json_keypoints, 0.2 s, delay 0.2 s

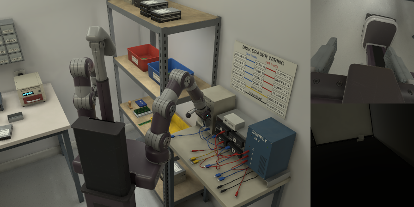R 476 -361 116, 24 -23 -94, -70 -72 0, 15. L 321 259 241, 0 0 -100, 0 -100 0, 94. Base. Camera -995 -553 1138, 81 29 -51, 31 -95 -4
{"right": {"points": [447.3, -333.7, 228.8, 488.3, -348.9, 115.7, 464.1, -373.7, 115.6]}, "left": {"points": [321.2, 259.5, 361.2, 321.2, 202.3, 241.2, 321.2, 316.3, 241.1]}, "base": [0.0, 0.0, 0.000]}

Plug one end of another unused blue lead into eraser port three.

{"right": {"points": [455.2, -341.2, 227.3, 494.4, -364.5, 115.9, 480.5, -378.8, 115.7]}, "left": {"points": [321.3, 259.5, 361.1, 321.2, 202.5, 241.1, 321.2, 316.5, 241.2]}, "base": [-0.2, 0.2, 0.000]}
